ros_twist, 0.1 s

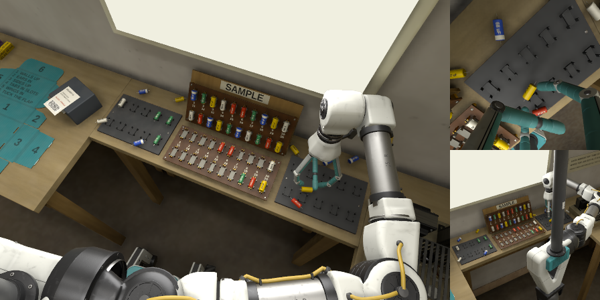R 477 -479 46, -16 -2 -99, -98 -15 16, 61, tips 0 53 154, 25 15 200, -25 14 200. Base. Camera 95 -335 873, 45 13 -88, 24 -97 -2

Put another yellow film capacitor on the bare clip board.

twist: {linear: {x: -0.010, y: 0.007, z: -0.027}, angular: {x: 0.00, y: 0.00, z: 0.00}}
gripper: {position: 0.061}
thumb: {thumb_x: 0.000, thumb_y: 0.000, thumb_z: 0.000}
index: {index_x: 0.000, index_y: 0.000, index_z: 0.000}
middle: {middle_x: 0.000, middle_y: 0.000, middle_z: 0.000}
cmd_vel: {linear: {x: 0.000, y: 0.000}, angular: {z: 0.00}}
